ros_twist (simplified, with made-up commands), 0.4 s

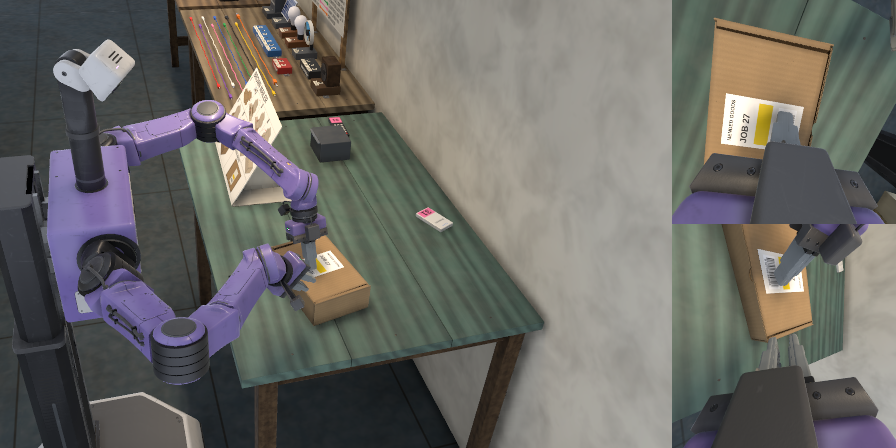R 498 -161 152, 61 40 -68, 69 16 71, 16. L 547 -36 97, 8 -33 -94, -98 -22 0, 0. Base. Camera 129 -1345 1229, 28 76 -59, 95 -29 7

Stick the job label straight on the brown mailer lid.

right_twist: {linear: {x: 0.000, y: 0.000, z: 0.000}, angular: {x: 0.00, y: 0.00, z: 0.00}}
right_gripper: {position: 0.016}
left_twist: {linear: {x: -0.004, y: 0.000, z: -0.013}, angular: {x: 0.00, y: 0.00, z: 0.00}}
left_gripper: {position: 0.000}
cmd_vel: {linear: {x: 0.000, y: 0.000}, angular: {z: 0.000}}
